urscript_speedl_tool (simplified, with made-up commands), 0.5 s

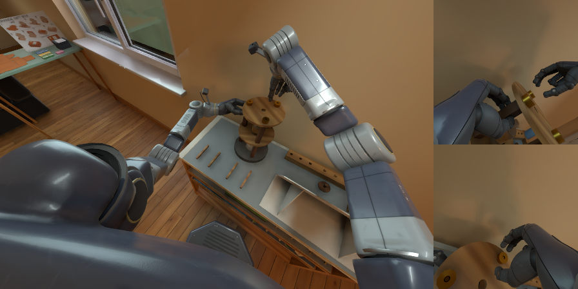R 236 367 498, 0 100 -1, 75 0 66, 37, tips 15 21 124, 24 73 126, 6 73 125, -10 40 66, -21 39 60. L 138 461 510, 82 0 -58, -58 0 -82, 15, tips 15 -32 124, 23 -61 126, 6 -61 125, -10 -43 56, -22 -42 51. Base. Head 23 55. Camera 723, 0 82 57, 100 0 0

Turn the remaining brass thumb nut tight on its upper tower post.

right: speedl(in_tool([0.027, -0.025, -0.002, -0.01, 0.01, -0.69]), a=5)
right: rq_move(157)
right: set_thumb([0.000, 0.000, 0.000])
right: set_index([0.000, 0.000, 0.000])
right: set_middle([0.000, 0.000, 0.000])
right: set_ring([0.000, 0.000, 0.000])
right: set_little([0.000, 0.000, 0.000])
left: speedl(in_tool([0.000, 0.000, 0.000, 0.00, 0.00, 0.00]), a=5)
left: rq_move(255)
left: set_thumb([0.002, -0.006, -0.003])
left: set_index([0.000, 0.003, -0.001])
left: set_middle([0.000, 0.002, -0.001])
left: set_ring([0.000, 0.000, 0.000])
left: set_little([0.000, 0.000, 0.000])
set_base([0.000, 0.000, 0.000])
set_head([0.00, 0.00])
